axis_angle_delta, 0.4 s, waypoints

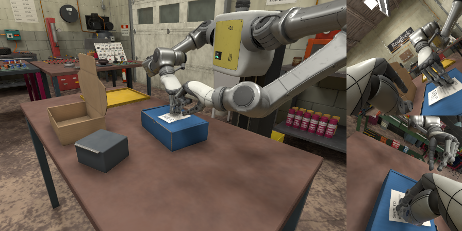R 433 156 92, -5 1 -100, 4 100 1, 0, tips 19 50 132, 26 55 136, 6 48 132, -11 55 131. L 475 314 162, 31 -59 -74, -34 66 -67, 9, tips 16 -33 134, 17 -69 135, 7 -47 80, -11 -43 72. Base. Camera 714 874 383, -32 -87 -38, -94 34 1

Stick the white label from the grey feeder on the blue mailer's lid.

right position: -0.6 0.3 0.8; rotation: -0.98 0.19 0.09 0.9; thumb: 0.4 3.1 -1.8; index: -0.6 -2.2 -1.1; middle: -0.1 -0.4 -0.2; ring: 0.0 0.0 0.0
left position: 0.1 0.1 -0.1; gripper: 0.9; thumb: 0.0 0.1 0.0; index: 0.0 0.0 -0.1; middle: 0.0 0.0 0.0; ring: 0.0 0.0 0.0
base: 0.0 0.0 0.0
